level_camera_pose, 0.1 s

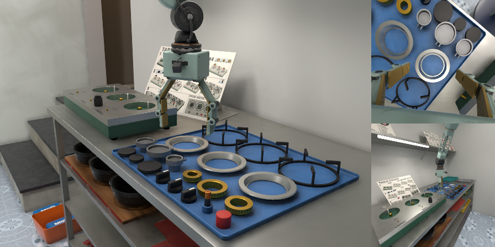R 2 355 1066, 0 100 0, -88 0 48, 154. Base. Camera 427, 0 30 95, 100 0 0
R500589517500600500412500548154 B500500500

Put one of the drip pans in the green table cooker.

R501596516500600500412500548154
